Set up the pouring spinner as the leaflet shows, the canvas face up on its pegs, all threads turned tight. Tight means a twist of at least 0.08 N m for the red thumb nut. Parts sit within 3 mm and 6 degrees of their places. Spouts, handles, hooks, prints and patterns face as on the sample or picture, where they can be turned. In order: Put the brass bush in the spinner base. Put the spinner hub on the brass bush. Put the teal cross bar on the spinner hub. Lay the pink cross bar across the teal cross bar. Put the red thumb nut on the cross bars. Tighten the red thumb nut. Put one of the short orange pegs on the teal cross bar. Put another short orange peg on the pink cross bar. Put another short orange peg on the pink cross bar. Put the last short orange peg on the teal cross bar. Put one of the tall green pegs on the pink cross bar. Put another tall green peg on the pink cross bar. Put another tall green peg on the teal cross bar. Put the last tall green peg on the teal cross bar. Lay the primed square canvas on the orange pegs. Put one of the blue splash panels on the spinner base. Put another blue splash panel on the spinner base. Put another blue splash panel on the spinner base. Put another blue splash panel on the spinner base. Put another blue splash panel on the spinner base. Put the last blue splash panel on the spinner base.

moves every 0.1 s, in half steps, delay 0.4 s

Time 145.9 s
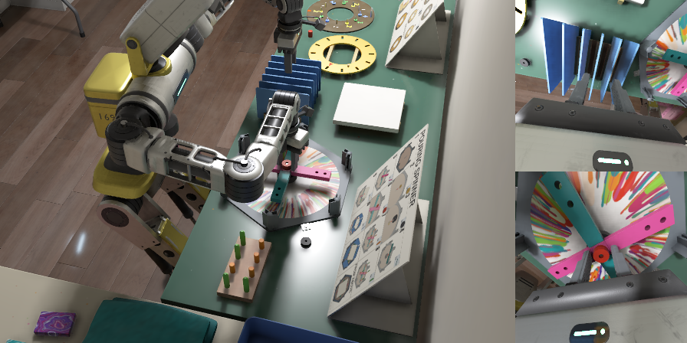C544 R504790552500600500584500446036e478733485 L510762628500600500472500404041e472719688

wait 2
R500500500500522500500
R500500500500548500500
R500500500500578500500
R500500500500600500500
R500500500500610500500
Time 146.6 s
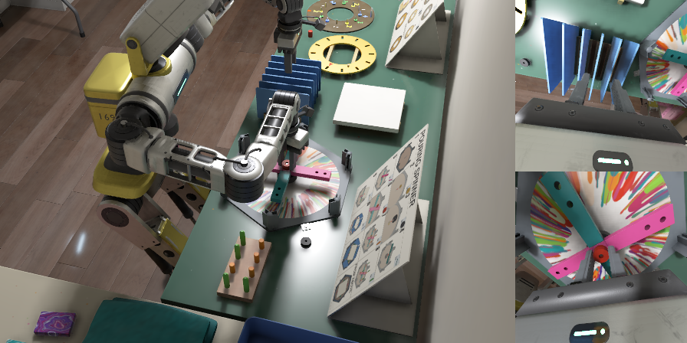C544 R504790552500600500584500445026e478733485 L510762628500600500472500404041e472719688

R500500500500612500500
R500500500500612500500
R500500500500612500500
R500500500500612500500
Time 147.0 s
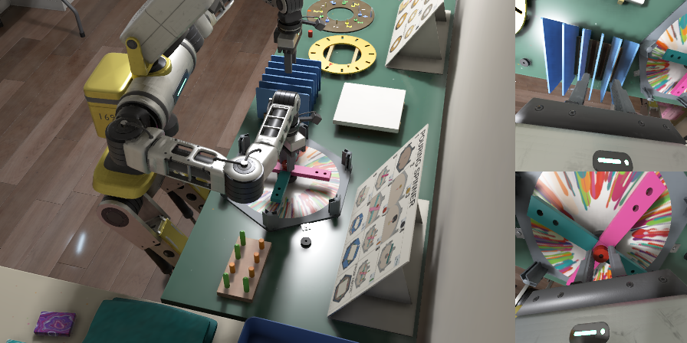C544 R504790552500600500545500411026e478734485 L510762628500600500472500404041e472719688

R500500500500612500500
R500500500500612500500e500498500
R500500500500612500500
R500500500500612500500
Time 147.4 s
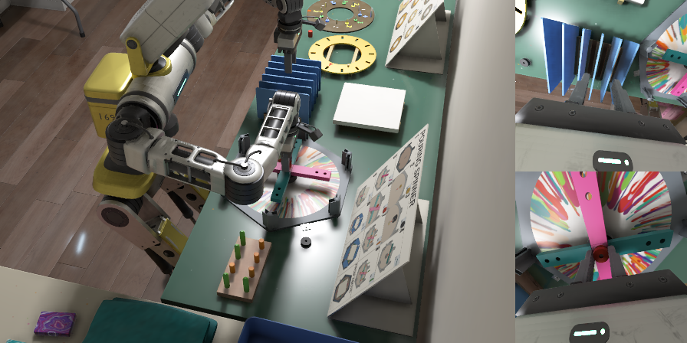C544 R504790552500600500465500406026e478735485 L510762628500600500472500404041e472719688

R500500500500612500500
R500500500500612500500
R500500500500612500500
R500500500500612500500
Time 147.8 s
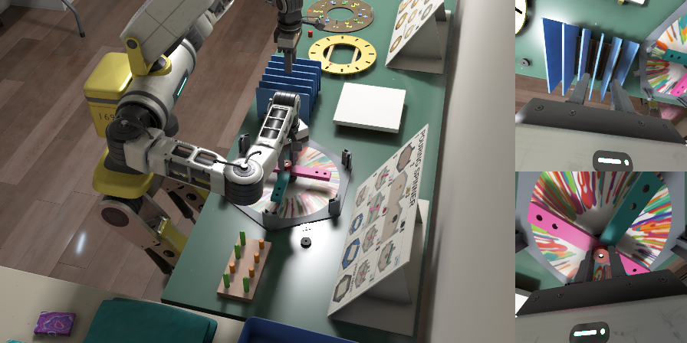C544 R504791552500600500408500461026e478736485 L510762628500600500471500404041e472719688

R500500500500612500500
R500500500500612500500
R500500500500612500500
R500500500500612500500
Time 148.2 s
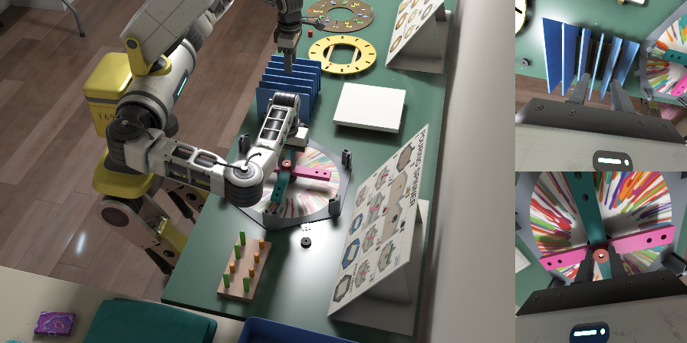C544 R504791552500600500409500541026e478737485 L510762628500600500471500404041e472719688

R500500500500612500500
R500500500500612500500
R500500500500612500500
R500500500500612500500
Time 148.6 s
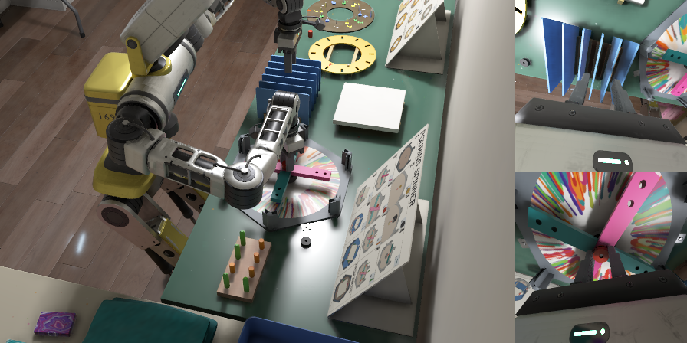C544 R504791552500600500468500595026e477739485 L510762628500600500472500404041e472719688

R500500500500608500500
R500500500500590500500
R501500498500572500500
R501500498500544500500
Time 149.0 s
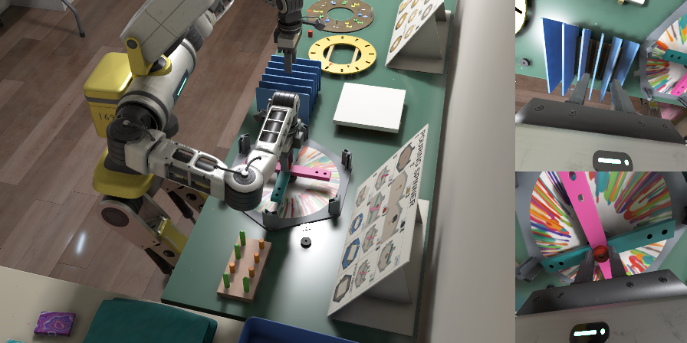C544 R504791552501600500547500588026e477741485 L510762628500600500472500404041e472719688

hold
hold
hold
hold
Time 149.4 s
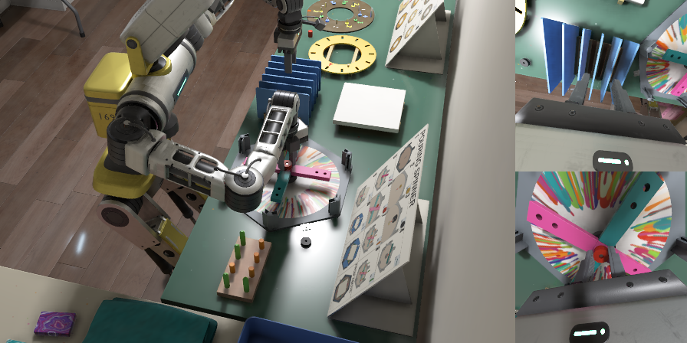C544 R504791552501600500590500544025e477742485 L510762628500600500472500404041e472719688

R501500498
hold
R502500497
hold
hold
R502500497500510500515
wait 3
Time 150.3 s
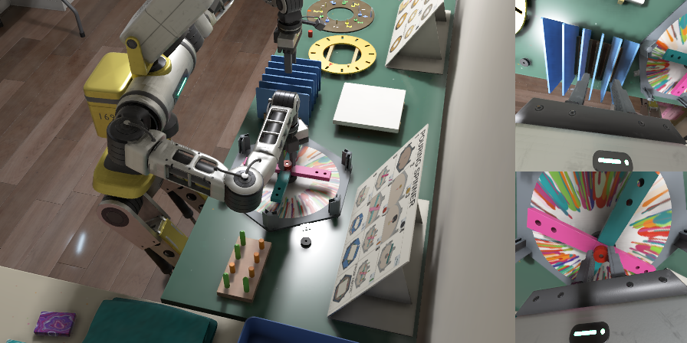C544 R504791552500600500592500540024e477742485 L510762628500600500472500404041e472719688

R499492502
R499478502
R496466489
R490460467500498500500
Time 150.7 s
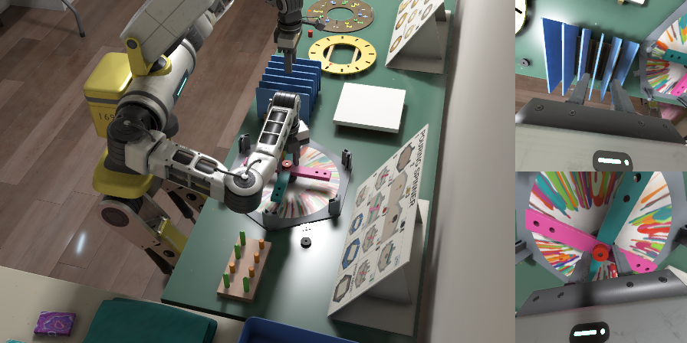C544 R504791552500600500593500536039e477742485 L510762628500600500471500404041e472719688

R482466438500496500500
R471478413500494500500
R466488396500494500492
R465496390500494500500
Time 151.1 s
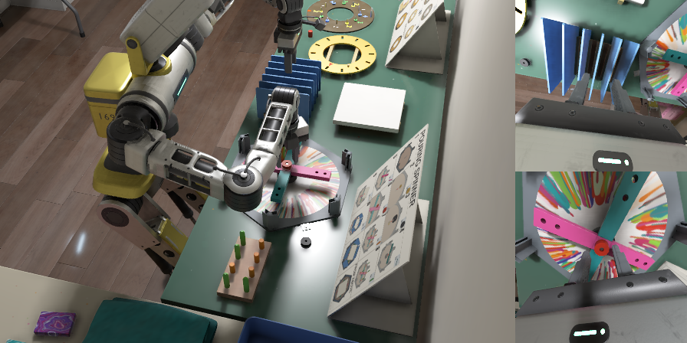C544 R503786550500600500593500536039e477741484 L510762628500600500472500404041e472719688

R465502390499494502500
R465508390499494502500e413492426
R467512392499494502500
R467516392500494500500
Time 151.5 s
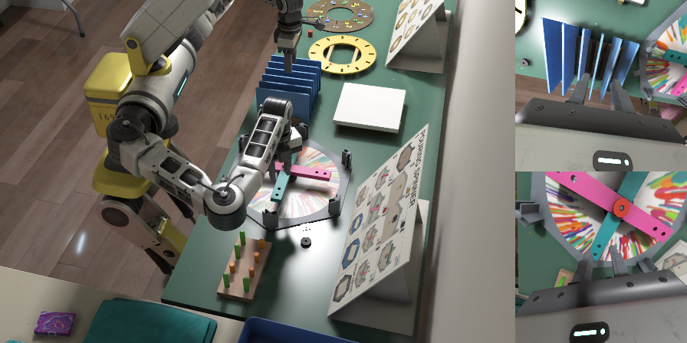C544 R497781531501600500592499540031e468738469 L510762628500600500471500404041e472719688

R468520400500494500500
R473522414499494502500
R482522438
R489522461500498500500
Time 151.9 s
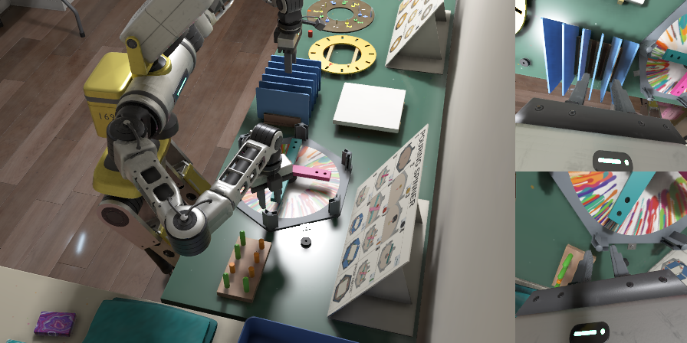C544 R490783508501600500590500544031e449737453 L510762628500600500472500404041e472719688

R495518481
R498512493
R500506500
hold
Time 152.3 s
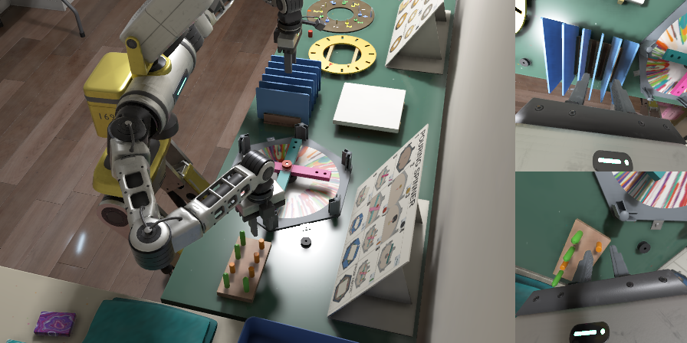C544 R485788492500600500588500547031e432737445 L510762628500600500472500404041e472719688

hold
hold
hold
hold
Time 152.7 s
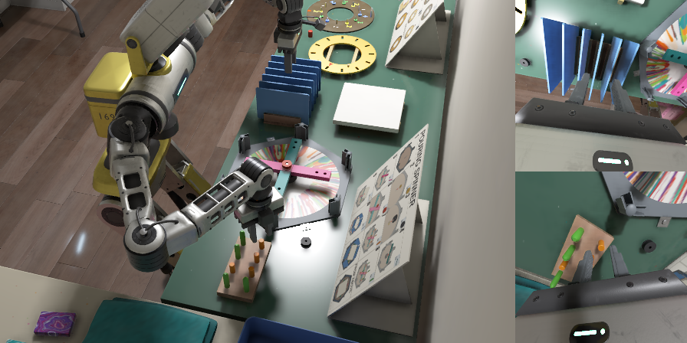C544 R485790490500600500588499548031e429737444 L510762628500600500472500404041e472719688

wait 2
R500508503
R500518503499500502500
R499530502
R500538500
R500534500
R500524500
R500512500
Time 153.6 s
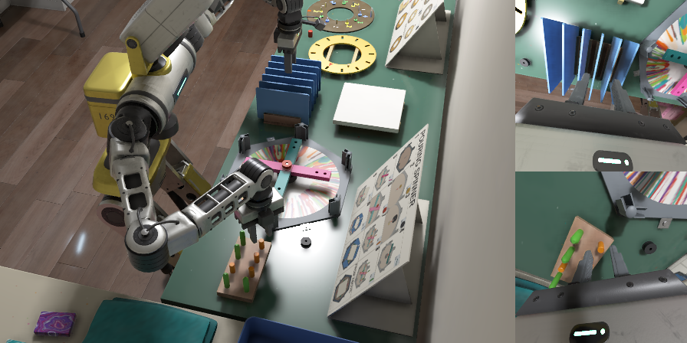C544 R485792490500600500588500548031e429738444 L510762628500600500471500404041e472719688

hold
hold
R500500500500500500469
hold
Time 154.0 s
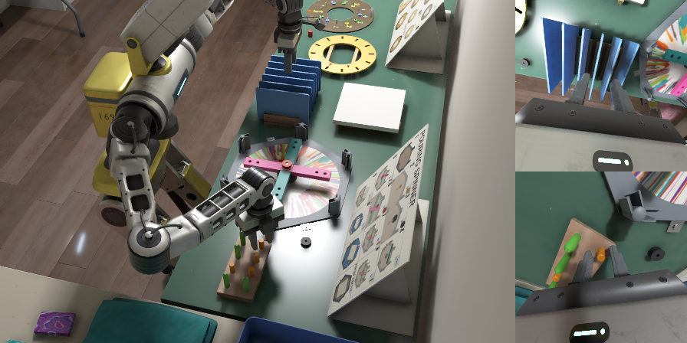C544 R485798490500600500588500547031e430740444 L510762628500600500471500404041e472719688

hold
hold
R500498500
R500486500
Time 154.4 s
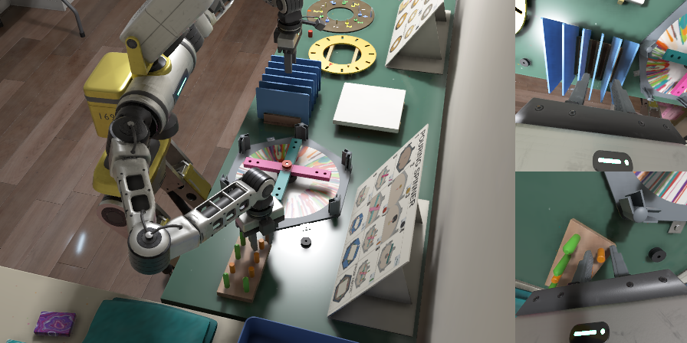C544 R485799491500600500588500548016e430741445 L510762628500600500472500404041e472719688

R500470503
R505444514
R511424529
R517422553e556476515
R523432575
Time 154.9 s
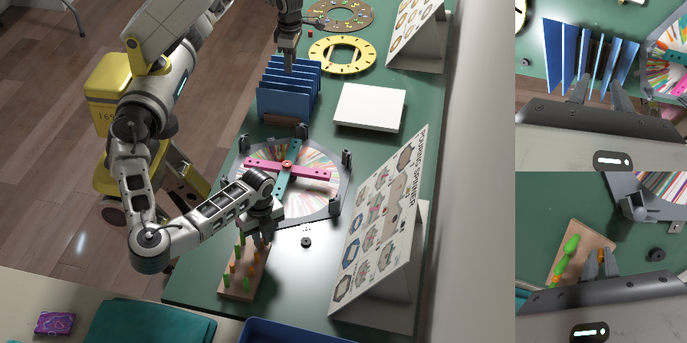C544 R485798491500600500588500548012e430740444 L510762628500600500472500404041e472719688

R526450591
R530468599
R532484603
R532498603
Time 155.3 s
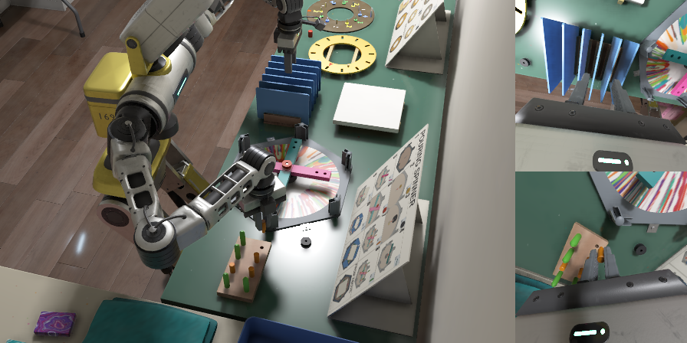C544 R487784497500600500588500547012e436737446 L510762628500600500472500404041e472719688

R528514589
R521526569
R512532540
R505530514
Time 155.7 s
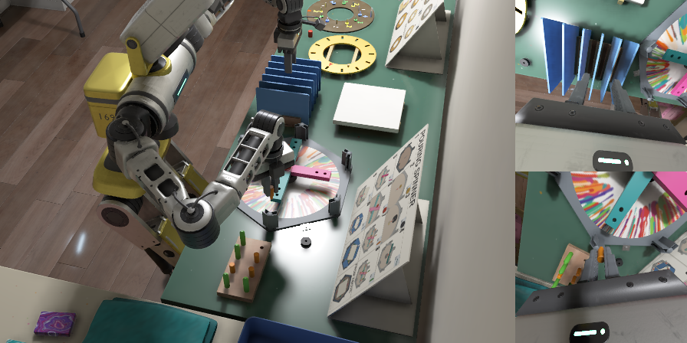C544 R493776517500600499588501548012e456735457 L510762628500600500472501404041e472719688

R502520501
R500512500
hold
hold
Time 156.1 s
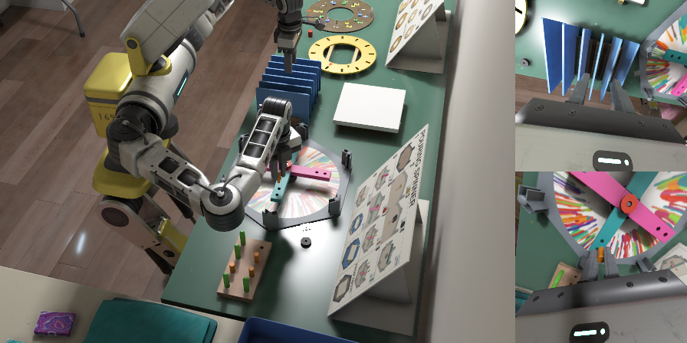C544 R497780532500600499588501548012e467737468 L510762628500600500471500404041e472719688

hold
hold
hold
R500504497504500498500
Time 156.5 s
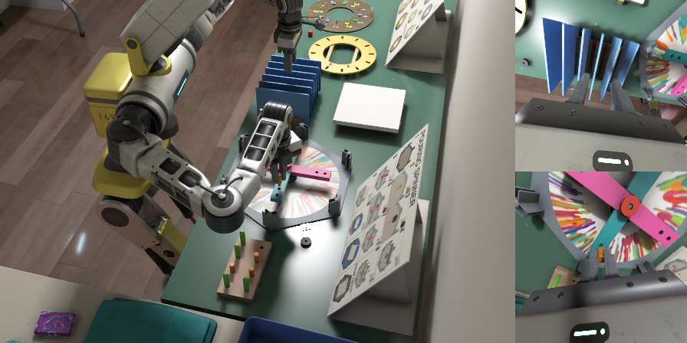C544 R498784532500600500588500547012e467739468 L510762628500600500471500404041e472719688

R498510496510500497500
R497518498510500497500
R498522499507500498500
R500524500
R500522500
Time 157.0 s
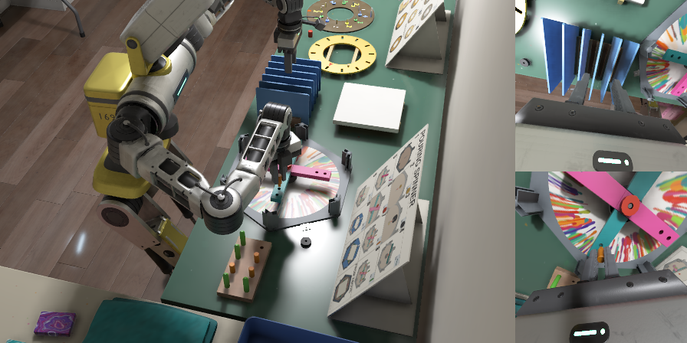C544 R497784532501600501588499547012e466739467 L510762628500600500472500404041e472719688

R500514500
hold
hold
R498516499502500501500
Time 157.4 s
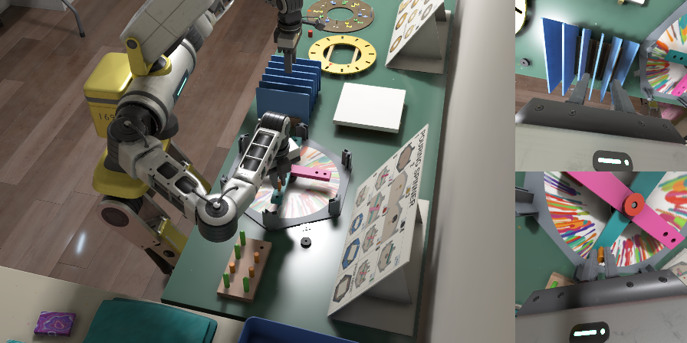C544 R497788532502600506588495547012e463742465 L510762628500600500472500404041e472719688

R498528499503500500500
R500534497503500500500
R500532497503500500500
R498532499502500501500
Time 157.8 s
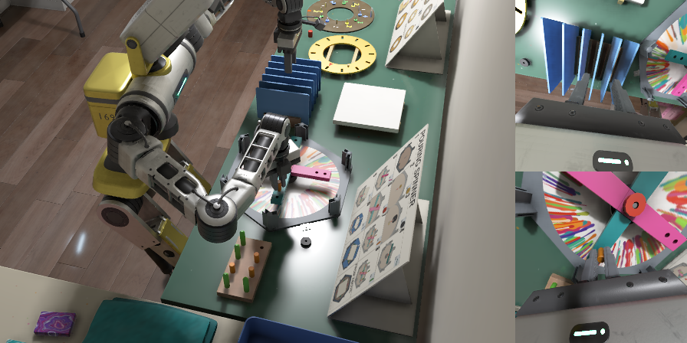C544 R497789532502600506588495547012e463743465 L510762628500600500472500404041e472719688

R498532499
hold
hold
R498520499496500502500
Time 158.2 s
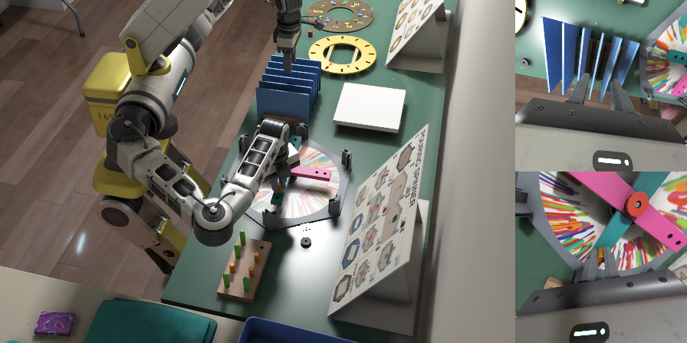C544 R497792532504599510588492547012e461744464 L510762628500600500471500404041e472719688

R498510499495500504500
R498496499491500506500
R499484502488500506500
R499482502489500504500
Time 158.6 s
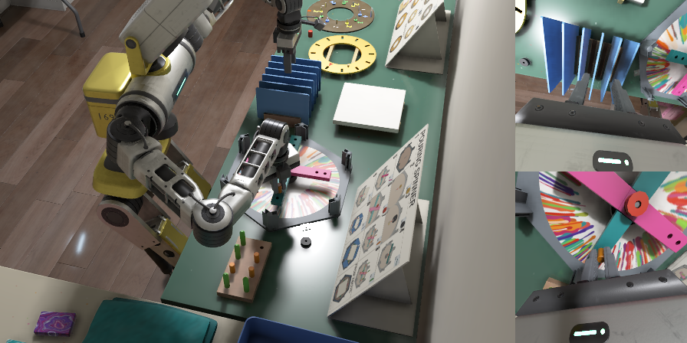C544 R497792532504599510588492548012e461745463 L510762628500600500471500404041e472719688

R500482500492500501500e514478511
R500488500
hold
hold
